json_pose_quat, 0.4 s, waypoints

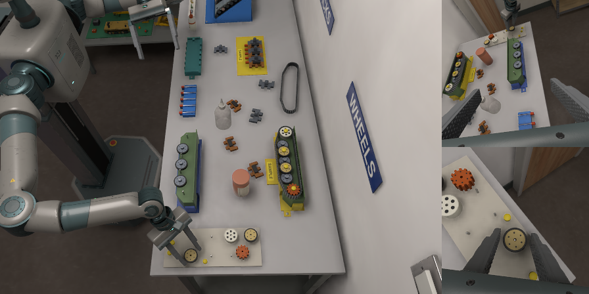R 653 -637 46, 35 -29 -89, -64 -77 0, 54. L 485 -5 331, 26 -71 -66, -96 -16 -22, 128. Base. Camera 844 -901 1122, -10 53 -84, 99 10 -6
{"right": {"position": [0.653, -0.637, 0.046], "rotation": [0.079, 0.914, -0.330, 0.223], "gripper": 0.054}, "left": {"position": [0.485, -0.005, 0.331], "rotation": [0.183, 0.664, -0.623, 0.371], "gripper": 0.128}, "base": [0.000, 0.000, 0.000]}

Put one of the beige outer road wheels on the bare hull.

{"right": {"position": [0.653, -0.637, 0.037]}, "left": {"rotation": [0.183, 0.663, -0.623, 0.372]}}
